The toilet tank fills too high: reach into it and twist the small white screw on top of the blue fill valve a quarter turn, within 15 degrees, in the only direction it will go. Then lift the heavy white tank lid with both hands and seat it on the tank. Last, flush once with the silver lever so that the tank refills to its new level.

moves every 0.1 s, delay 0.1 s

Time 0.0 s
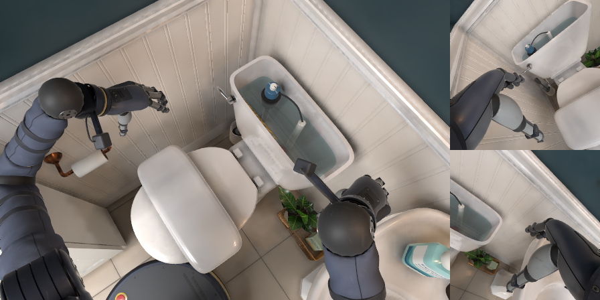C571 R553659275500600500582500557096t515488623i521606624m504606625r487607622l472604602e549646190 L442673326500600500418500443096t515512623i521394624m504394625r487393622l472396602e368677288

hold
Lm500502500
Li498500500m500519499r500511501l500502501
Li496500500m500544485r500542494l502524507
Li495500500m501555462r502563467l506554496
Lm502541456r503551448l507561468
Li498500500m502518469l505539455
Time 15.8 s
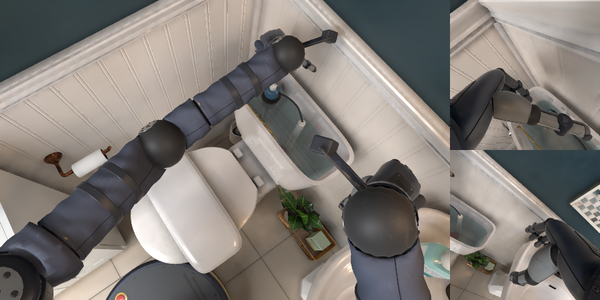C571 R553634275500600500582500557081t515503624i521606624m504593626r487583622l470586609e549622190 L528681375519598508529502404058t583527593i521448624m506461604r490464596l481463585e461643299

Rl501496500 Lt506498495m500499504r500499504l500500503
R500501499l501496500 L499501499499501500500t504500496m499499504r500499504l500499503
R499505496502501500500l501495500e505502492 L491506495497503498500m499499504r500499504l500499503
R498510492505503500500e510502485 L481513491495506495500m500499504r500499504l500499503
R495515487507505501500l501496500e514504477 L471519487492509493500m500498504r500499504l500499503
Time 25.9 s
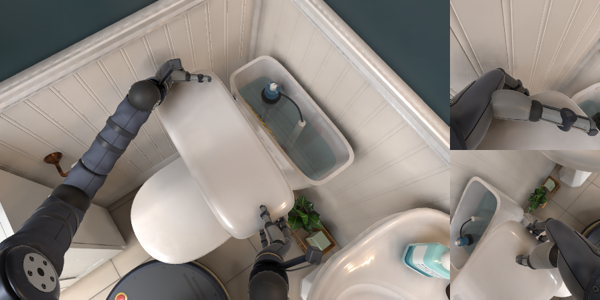C571 R520687274473540588560578483051t515536626i522609623m504595625r487587622l470584609e516687166 L467698372559579519543488411058t589525588i520448623m505457614r490462605l479460596e402684279

R534483518497499500500e520480524 L528479515500498501500i499506499m501506494r500499499l502503497
R535488519496499499500t501522492i498495502m499496500e518480522 L529484516500498501500i500506499m501505494r500499500l502501499
R536491519496499499500i497495502m499495501e517479521 L530487516i502504500m501504495r500499502l501499501
R536492519m499492501e518477519 L530488516500499501500i502503499m500504495r500499503l500498502
R536492518497500499500t498520493i499495502m501489500e525471515 L531489516500499501500i502503498r500500503l499496503
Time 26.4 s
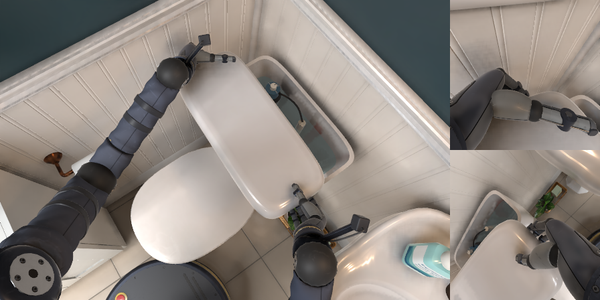C571 R540683287470541586559579483052t517537626i519611622m503597626r486587622l469584609e525677177 L484694382558579519546488412058t589525588i521448625m505456615r490460607l479459597e419678290

R536492518497499500500t498521492i502494502m502487499e524469516 L531489516500499501500i502499500r500501501l498496503
R537491518i503494502m503487499e522466516 L531488516500498501500i501499499r500501499l499498502
R536492518e520463518 L531488516i499500499m500506494r500501498l501501499
R536491517497499499500e519459519 L531488516501499500500i498502498m500508493r500501497
R535491516e515456521 L530488515501499500500i498507497m501509492r500501496
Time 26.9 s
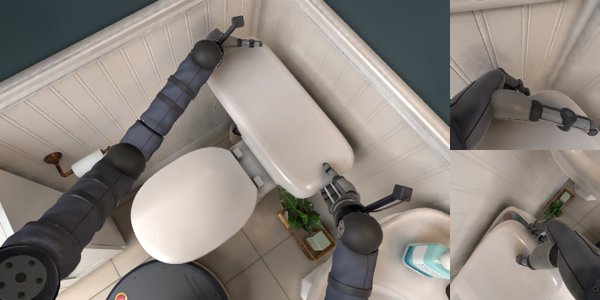C571 R559683299468541585559579484051t516536626i521610622m504596626r487587623l469584609e536660186 L501694393556581520549487413060t589525588i522445625m505455616r490461607l478457599e438666297

R529490513e509460521 L525487512i498509497r500502496l501502498
R522491508497500499500e504466518 L518487508501499500500i498507498m501509492r501502496l502503497
R511491502e501477512 L508488502i498506499r501503497l502504496
Rt501522492i500495502m500496499e500488505 L502487498i499506499r501503498
Rt500521492m500494499 Li501505499m500507493r501502500l502502499
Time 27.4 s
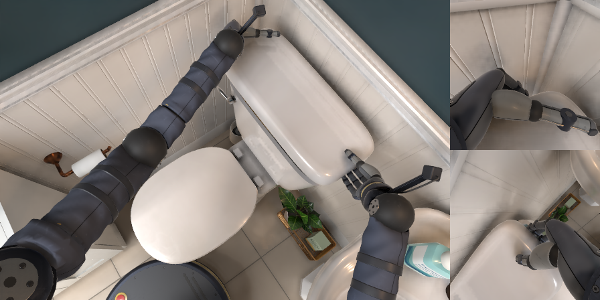C571 R570682305467542585559579484051t516537626i521610622m504596625r487587623l470584609e538648193 L510693399556580521550488414057t589525588i519449624m505458615r490462605l479460596e449656300

Rt499521492m501492499 Lm500505494r500501501l501500500
R499494495t497520492i502495502m502489499 L498490495i502501499m500504495r500500502l500498502
R499498496t496520493i503494503m503487500e502501500 L498496496i503497500m500503496r499499502l499496503e500504501
R498506496t495521492i504494502e502510500 L497504496i503494501m500502496r499498501l499496503e501512501
R498514496e501517501 L497511497r500497500l499497502e500519501
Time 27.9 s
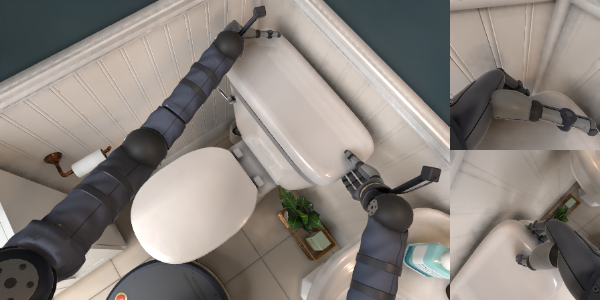C571 R569685305467542585559579484052t516536626i522610623m504595625r487587623l470584609e539650193 L510696398556580521550488414060t589525588i523445625m505455616r490461608l478457599e449659300

R499517496e500519501 L497513497i499500499r500498498l500500499e500521501
R499515495e501519501 L497511497i497505498m500507493r500500497l501503497e500520501
R499508494e501513500 L497505497i497507498m501510492r500502496l503505495e500515501
R499500494 L497496497i498508498r500505495l504506494
Li498507498m501509492r502506495l505506495
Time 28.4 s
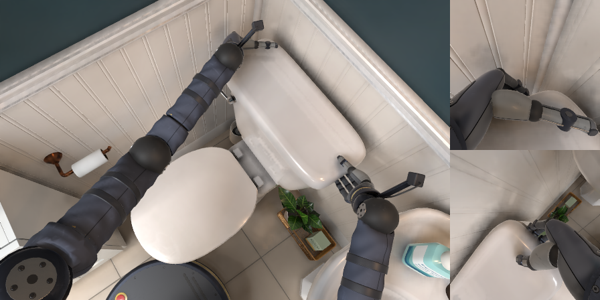C571 R570695305467542585559579484052t515536626i522609622m504595626r487587623l470584609e539660193 L510706399556580521550488414059t589525588i521447625m505456615r490460606l478459597e449668300

L496489496i499508497m501509492r501507496
R498493496497500499500 Li500507497m501507493r502506497l503503498
Li501505498m500505494r501504499l502500500
Li501502499m500502496r500501501l500497503
R498498497 L500494497i502500500m500500497r499497502l499494504
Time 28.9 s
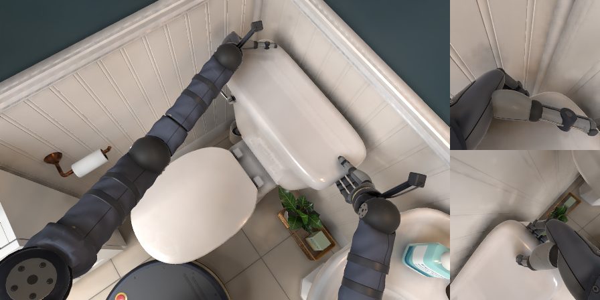C571 R570694305467542585559579484052t515536626i523609622m504595626r487587623l470584609e538660193 L510706399556580521550488414056t589525588i521450624m505458614r491464606l479461597e448668299

R499503497e498497502 L501499497i502499500m500500497r499495502l498494504
R501507497e499496502 L501503498i501500500m500501497r499494500l499494502
R502507497497500498500e498495503 L501503499i499502499m500503496r500495500l500497499
R502505497e497493504 L501501500501501500500i498505498m500506494r500498498l502502498
R501504496e497493504 L500500499i498508497m500509492r500503496l503505497e505489500
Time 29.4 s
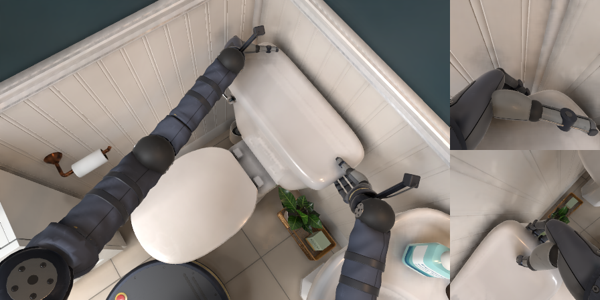C571 R571701306467542585560579484052t514535626i523609622m504595626r487587623l469585609e538660194 L512712400556580521549488414061t589525588i522445625m505454616r490456608l477454599e451666300

R501500495e498493503 L499497498i498511496m500510492r501507496l503506498e503491500
Rt502522492i497495502m499498499e500496501 Li498511496m501509492r500506498l503506497e501496500
Ri496495502m499496499 Li499510496m501508492r501506499l502506496
Ri495495502m499495499 L499490497500500500500i500507497m501506493r501506499
R498497496t500521493m500493499 Li501503498m501505494r501505499l502501498
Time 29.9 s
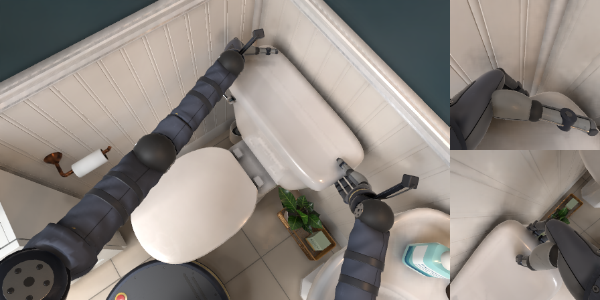C571 R571702306468542585560578484051t516536626i519610622m503596625r486587622l470584609e537659195 L512714400556580521549488414055t589525588i520451623m505459614r490462607l480462596e452665300

Rt498520493i499495502m500491499 Li500496500m499497504r500498504l500496504
R498497496498501500500t497520493i503494502m501489499 L500491496i499494501m499489507r499490507l499491506
Li498494500m499489507r500490507l499491505
Li498494500m500488506r499489506l500490504
Li498494500m502488505r498489506l502489504
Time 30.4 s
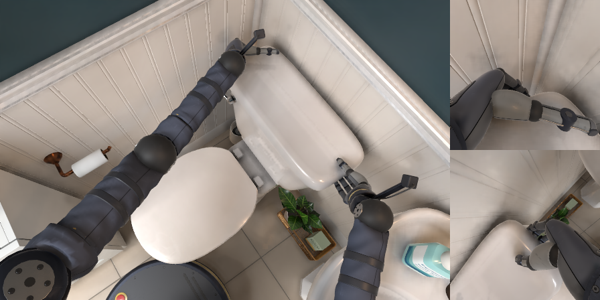C571 R571702306468543585560578483051t517535626i520608623m504594625r487586622l470582609e537659195 L513712400557579522549489414066t589525588i519443624m504445624r489450617l476450604e452665300

R499496497 L497496497i500492501m501489504r497489505l502489503
R500496498 Li501494501m499493501r497488504l499491503
Li502496501m499498499r499491502l497494502
Lm499501498r501496500l497496502
Li502498500m500501499r501500500l497497502
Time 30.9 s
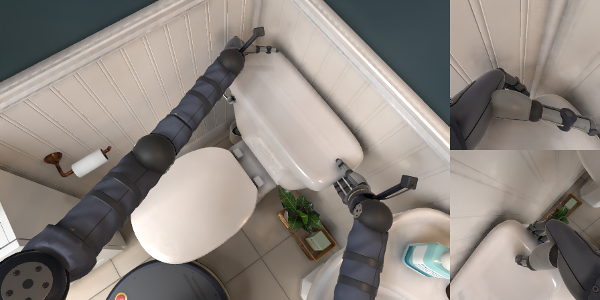C571 R571702305468543585560578483051t516535626i520608623m504594625r487585622l470582609e537659195 L512711399556580521549488414076t589525588i520434625m504435626r487435622l475437608e452665300

Li501499500
Lr500501500l498500500
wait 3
L499498499
L499497498
hold
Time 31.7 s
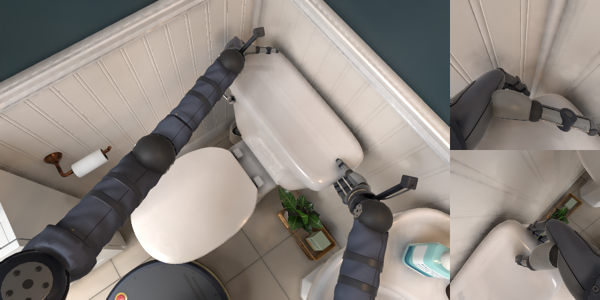C571 R571702305468542585560578483051t516535626i520608623m503594625r487586622l470582609e537659195 L512712399556580521549488414076t589525588i521433625m503435626r487436622l472436609e452665300

hold
hold
Rt498484500i502494502m501498500r501500500l501500500
Rt501482501i504494503m501498501r501500500
Rt504472500i505494502m502497501r500501500
R499499499501500500500t503469499i505494503m502496501r500499500
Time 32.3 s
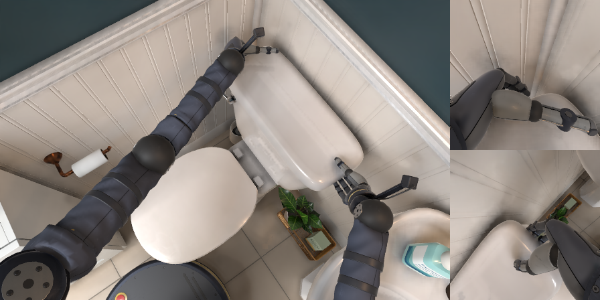C571 R571702305468543584559578482068t517518627i521608623m504594626r487586623l470583609e537659196 L512711399556580521549488414076t589525588i521433625m503435626r487436622l472436609e452665300

Rt500476498i505494502m501495500r500499500
Rt498483497i504494502m501495499
R499498501500499499500t497486495i501494502m500496498r499501500l500499500
Rt498488496i499494502m499497498
Rt498492497i497495502m498497498r499501500
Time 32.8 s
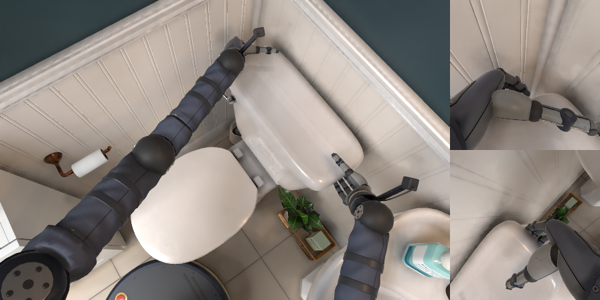C571 R571702305468542585559579483096t516486622i522607624m504594625r487585622l470583609e537659195 L512711399556580521549488414076t589525588i521433625m503435626r487436622l472436609e452665300

Rt499495498i497495502
R498498500i497494502l501499500
Ri499493502m501494500r501500500
Ri501493502m502493501
Ri503493503m503492502
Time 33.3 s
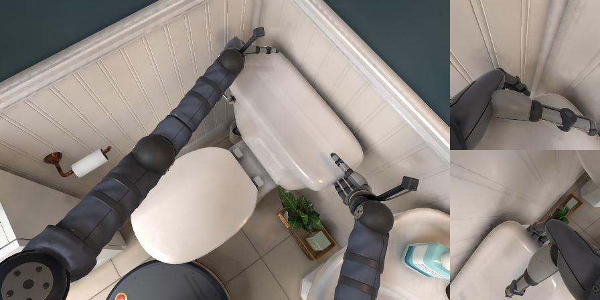C571 R571702305468542585559579484096t515482620i520607624m503594625r487585622l470583609e537659195 L512711399556580521549488414076t589525588i521433625m503435626r487436622l472436609e452665300

R500497498i504494502m504492502e504497497
R501497496i504494502m504492502r500501500e506497494
R502499495m504491500e506498494
R503501495m502492499e505499495
R503503494i499494502m500496499e504500496
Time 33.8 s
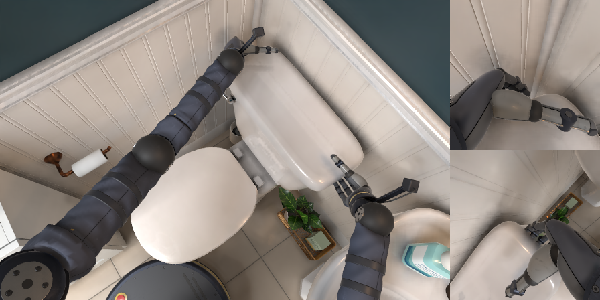C571 R572703304467541585559579484096t515482620i523605624m506592627r488583622l471582609e539658194 L512711399556580521549488414076t589525588i521433625m503435626r487436622l472436609e452665300

R504505493i497495502m498499498e503501496 L499498499
R504507493i495495502m496502498e503501496
R505507492i496496501m496504497e505501495 L500499499
R504502493i497501500m497501498 L500498499
R503503493t500501500i501505498m500500499
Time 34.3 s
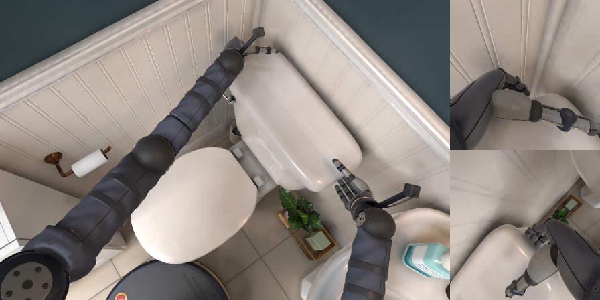C571 R574705302468541585560579484096t515481620i518600626m501595624r487586622l471582609e541659191 L512711399556580521549488414076t589525588i521433625m503435626r487436622l472436609e452665300

Rt500505502i503505498m502498501
Rt500507503
R500500499t500507503m502499502 L500500500
R500500499t500505502
L500498500t486500513i495495500m501514487r501515488l504513493
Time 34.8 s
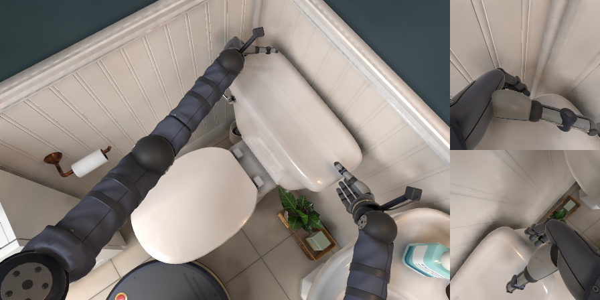C571 R574706300468542585560579484093t515489623i521601626m504594625r487586622l471582609e541659190 L512711399556580521549488414076t589525588i521433625m503435626r487436622l472436609e452665300

R498498499t500502501 L496488499t454491531i494494500m502523457r503527458l508528469
R497494497 L489478497t429476533m502517451r503520447l506522452
R494488494 L483470489i498498500
R491483491 L476467482r500499482
R489481490 L472473476499502501500t492487500
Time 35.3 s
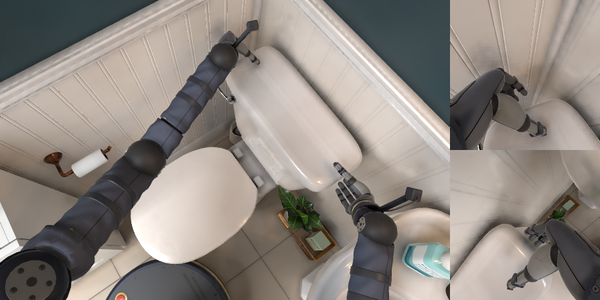C571 R572701298468542585560579484091t515491624i521601626m504593626r487586622l471582609e545660186 L504699395556580521549489414045t517502625i515427625m506456574r490460567l479461560e443674298

R488483492 L471484472497506502500t498488500
R490487495 L472495470495510503500t499488500e464517496
R492491496 L474502469494513505500t500488500
R492493496 L476505468493515506500t500489500
R492494496 L477506468493516506500t500498500i500504500
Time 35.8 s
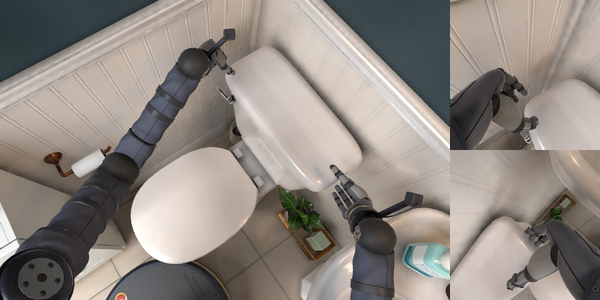C571 R567695295468542585560579484091t515491624i521601626m504593626r487586622l471582609e548660180 L490697378553585505534484407027t515484624i515427625m506456574r490460566l479461560e425684295

R492493497 L479507470493516506500t500490498i501513497m500500498r500499498l500500498
R491492496 L482512474493515505500t500499500i500501500m500500501r500499500l500500499
R488491494 L490523484495510504500t501489499i501506499m500500499r500500499l500500499
R486490492 L500532493497505502500t500500501i499492501m500500501r500500501l500500501
R488491493 L505531499498502501500
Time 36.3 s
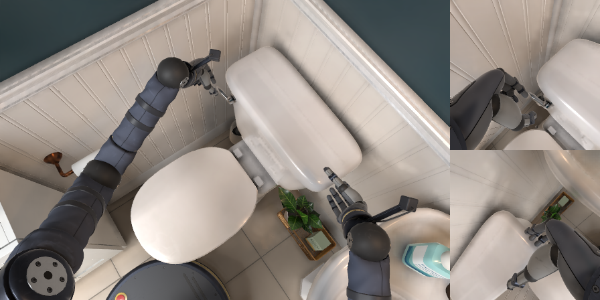C571 R561690292468542585560578484091t515491624i521601626m504593626r487586622l471582609e550660176 L483706366545588486515477404015t516475624i516434625m506456573r490460565l479461559e416688292

R492493494e505497494 L506524502m500500501
R495496497 L504512503
L501504501
hold
hold
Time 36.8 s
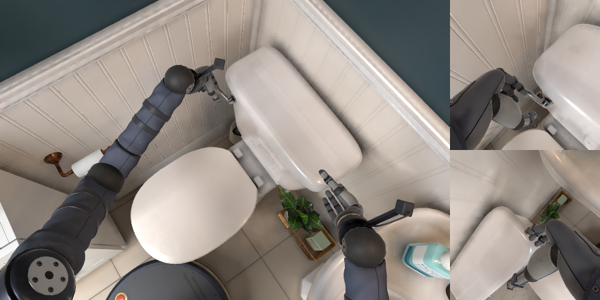C571 R558688291468542585560579484091t515491624i521601626m504593626r487586622l471582609e551660175 L485713367545588485515476404021t515478625i515427625m506456574r490460566l479461559e417689291

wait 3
L501500501
hold
L500500500
hold
hold
L501507500
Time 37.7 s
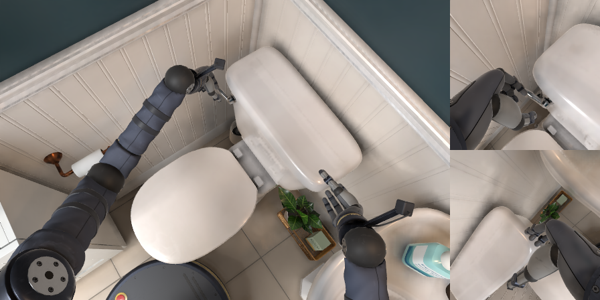C571 R558688291468542585560579484091t515491624i521601626m504593626r487586622l471582609e551660175 L485713367545588485515476404021t515478625i515427625m506456574r490460566l479461559e417689291

L503514501500501500500
L502518500
L501517500
L500518499
L500518498
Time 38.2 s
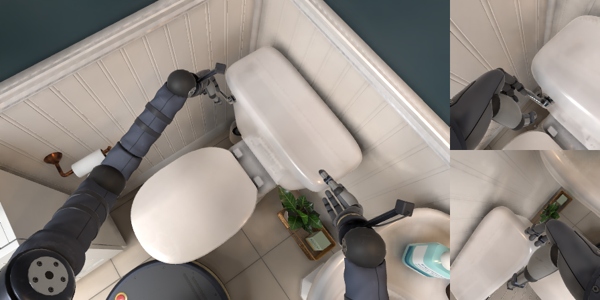C571 R558688290468542585560579484091t515491624i521601626m504593626r487586622l471582609e551660175 L486720368545588486514477404021t515478625i515427625m506456574r490460566l479461559e418690289

L501514498
hold
Li499499501
hold
hold
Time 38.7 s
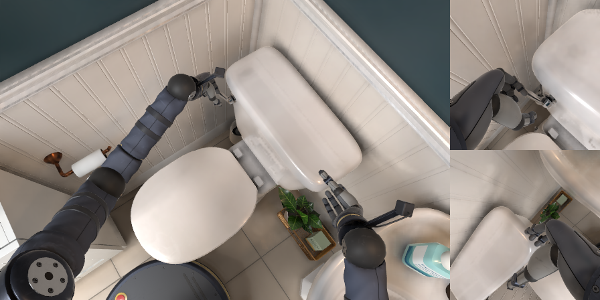C571 R558688290468542585560579484091t515491624i521602626m504593626r487586622l471582609e551660175 L486722368545588487514478404021t515478625i515428625m506456574r490460566l479461559e418691289

hold
hold
Li499498501
hold
hold
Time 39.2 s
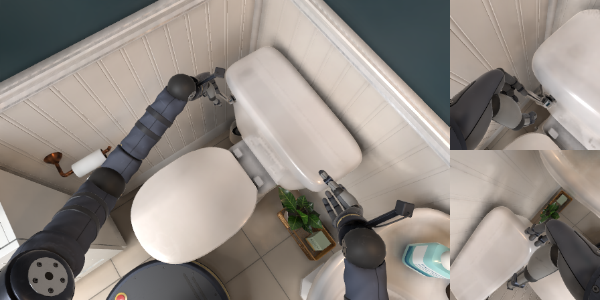C571 R558688290468542585560579484091t515491624i521602625m504593626r487586622l471582609e551660175 L486722368545588487514478403021t515479625i515429625m506456574r490460566l479461559e418691289

hold
hold
hold
Li499497501
Li498497500
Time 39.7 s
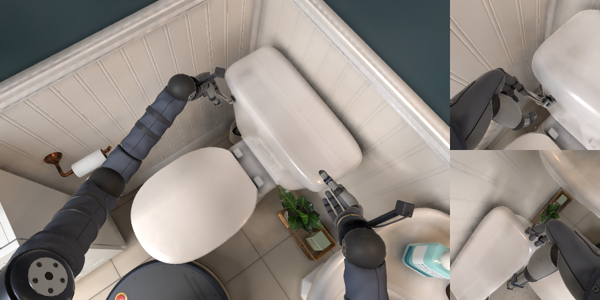C571 R558688290468542585560579484091t515491624i521602625m504593626r487586622l471582609e551660175 L486722368545588487514478403021t515479625i515429626m506456574r490460566l479461559e418691289

hold
hold
Li499496501
Li499496501
hold
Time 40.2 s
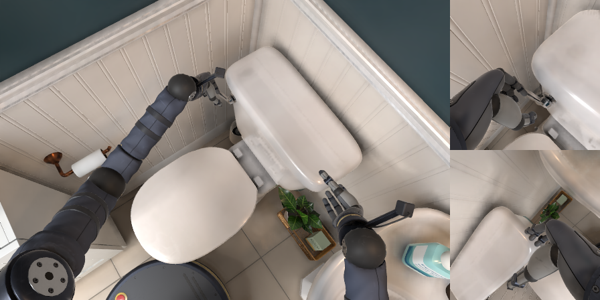C571 R558688290468542585560579484091t515491624i521602625m504593626r487586622l471582609e551660175 L486722368545588487514478403021t515479625i515428625m506456574r490460566l479461559e418691289

hold
hold
hold
Li499496500
hold
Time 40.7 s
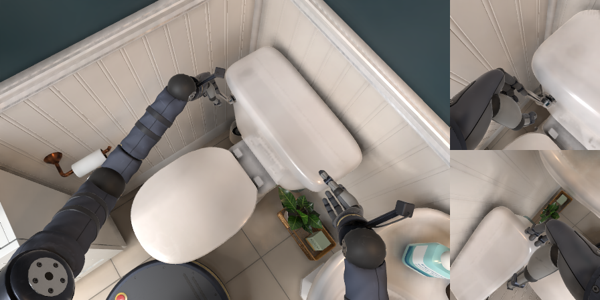C571 R558688290468542585560579484091t515491624i521602625m504593626r487586622l471582609e551660175 L486722368545588487514478403021t515479625i515428626m506456574r490460566l479461559e418691289

hold
hold
hold
hold
Li499496501
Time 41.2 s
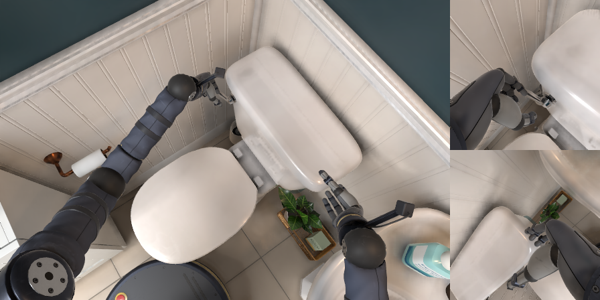C571 R558688290468542585560579484091t515491624i521602625m504593626r487586622l471582609e551660175 L486722368545588487514478403021t515479625i515428625m506456574r490460566l479461559e418691289

hold
Li498495501
hold
hold
hold
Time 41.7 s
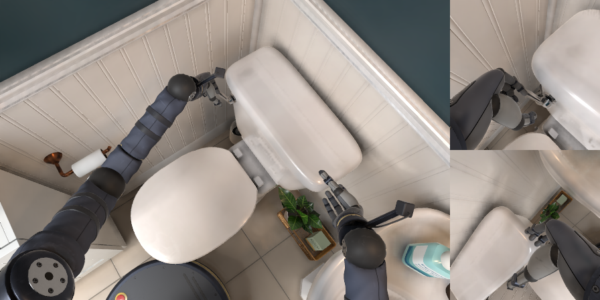C571 R558688290468542585560579484091t515491624i521602625m504593626r487586622l471582609e551660175 L486722368545588487514478403021t515479625i515428625m506456574r490460566l479461559e418691289

hold
hold
hold
hold
hold
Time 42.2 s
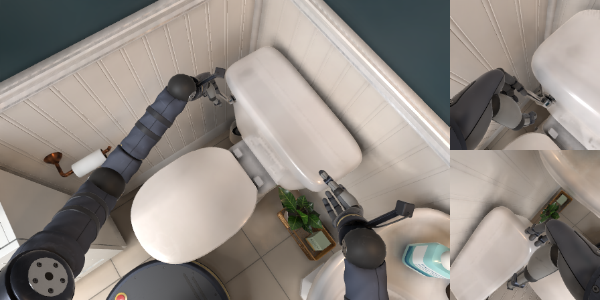C571 R558688290468542585560579484092t515491624i521602625m504593626r487586622l471582609e551660175 L486722368545588487514478403021t515479625i515428625m506456574r490460566l479461559e418691289

hold
Li499495501
hold
hold
hold
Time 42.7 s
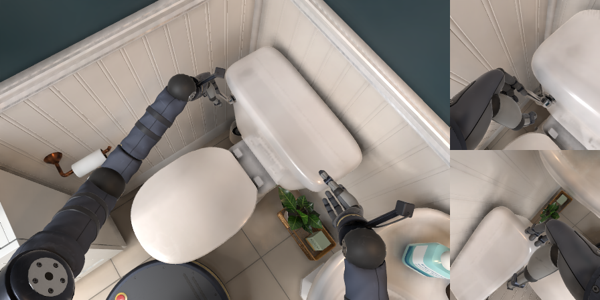C571 R558688290468542585560579484092t515491624i521602625m504593626r487586622l471582609e551660175 L486722368545588487514478403021t515479625i515428626m506456574r490460566l479461559e417691289

hold
hold
Li499495500
hold
L501502498t500508500i499487500
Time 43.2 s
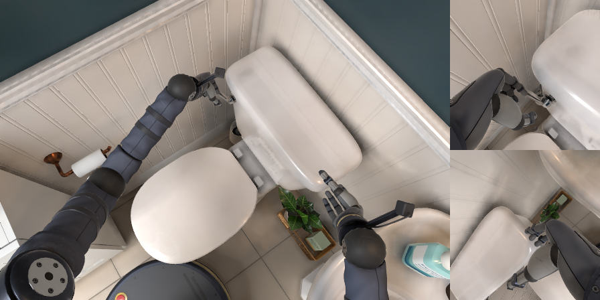C571 R558688290468542585560579484092t515491624i521603625m504593626r487586622l471582609e551660175 L486722368545588487514478403021t515479625i515428625m506456574r490460566l479461559e417691289

L501491497t500516500i499476499
L498479494497500501500t500517500i499471498
L493471488i500474497
L487469481i500484497
L483472474i501499500e479502496
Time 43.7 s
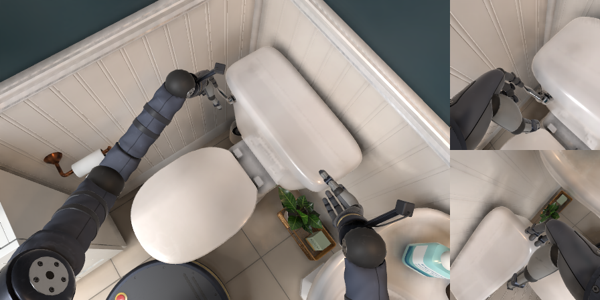C571 R558688291468542585560579484092t515491624i521603625m504593626r487586622l471582609e551660175 L484713364544588484515476404054t515496625i514397623m506456574r490460566l479461559e414690289

L484478474i501511502e479502495
L488484480i501513503
L492490488i500510502
L496496495
L499499498
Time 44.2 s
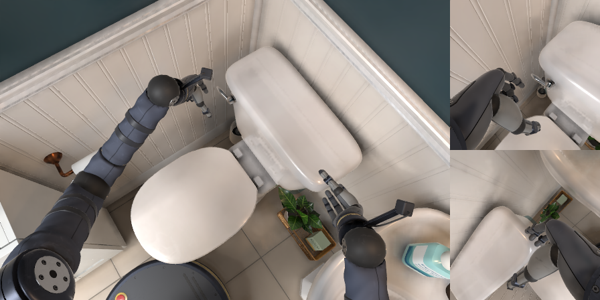C571 R558688291468542585560579484092t515491624i521603625m504593626r487586622l471582609e551660175 L478704353544588484515476404050t515497625i515408626m506456574r490460566l479461559e407691287

hold
hold
hold
hold
hold
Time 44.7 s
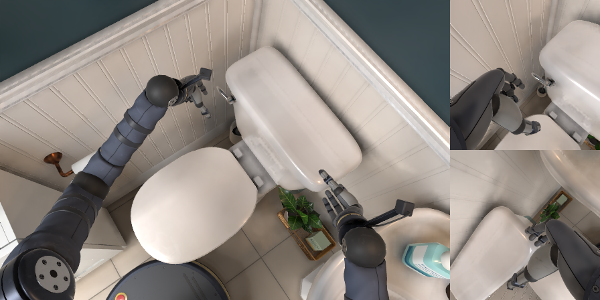C571 R558688291468542585560579484092t515491624i521603625m504593626r487586622l471582609e551660175 L477704353544588484514475404049t515497625i515409626m506456574r490460566l479461559e407691287

hold
hold
hold
hold
hold
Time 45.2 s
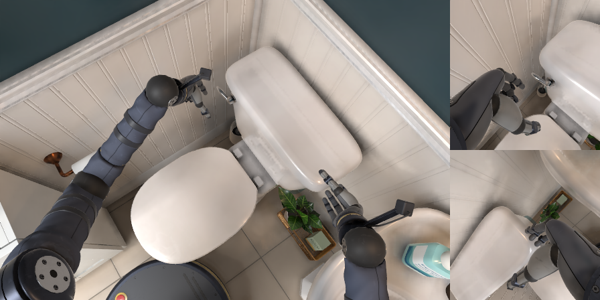C571 R558688291468542585560579484092t515491624i521603625m504593626r487586622l471582609e551660175 L477704353544588484514475404049t515497625i515409626m506456574r490460566l479461559e407691287

hold
hold
hold
hold
hold
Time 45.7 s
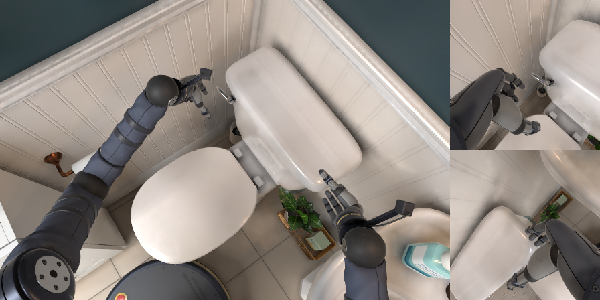C571 R558688291468542585560579484092t515491624i521604625m504593626r487586622l471582609e551660175 L477704353544588484514475404049t515497625i515409626m506456574r490460566l479461559e407691287

hold
hold
hold
hold
hold
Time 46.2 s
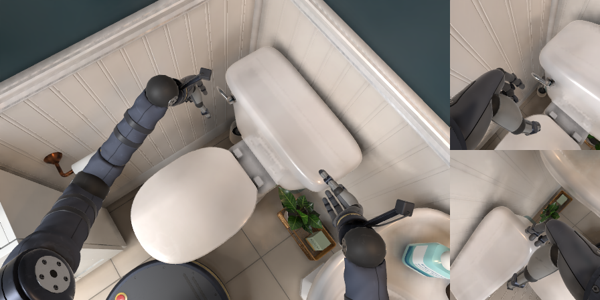C571 R558688291468542585560579484092t515491624i521604625m504593626r487586622l471582609e551660175 L477704353544588484514475404049t515497625i515409626m506456574r490460566l479461559e407691287

hold
hold
hold
hold
hold
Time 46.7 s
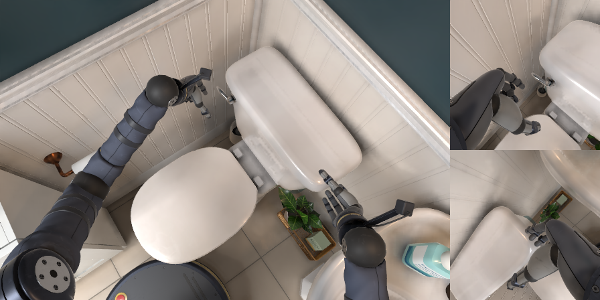C571 R558688291468542585560579484092t515491624i521604625m504593626r487586622l471582609e551660175 L477704353544588484514475404049t515497625i515409626m506456574r490460566l479461559e407691287

hold
hold
hold
hold
hold
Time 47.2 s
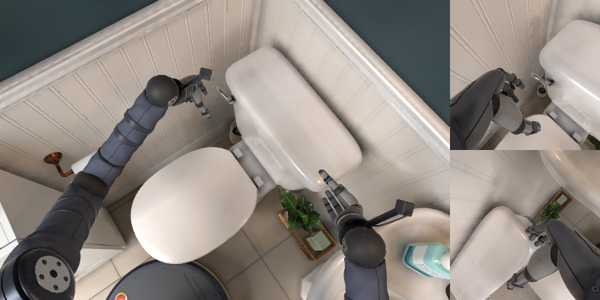C571 R558688291468542585560579484092t515491624i521604625m504593626r487586622l471582609e551660175 L477704353544588484514475404049t515497625i515409626m506456574r490460566l479461559e407691287

hold
hold
hold
hold
hold
